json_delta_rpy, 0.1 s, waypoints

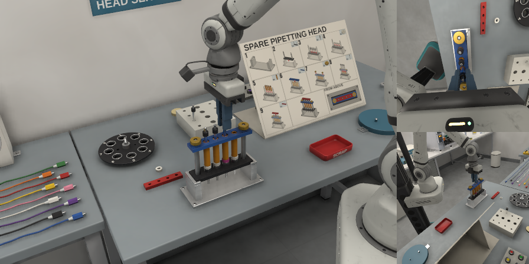R 450 -155 191, 0 1 -100, 69 -72 0, 13. Base. Camera 234 622 665, 29 -80 -52, -95 -31 -6

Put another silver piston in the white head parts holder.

{"arm": {"position": {"x": 0.6, "y": -2.2, "z": 47.8}, "rotation": {"roll": 0.0, "pitch": -0.1, "yaw": 0.1}, "grip": 0.08}}
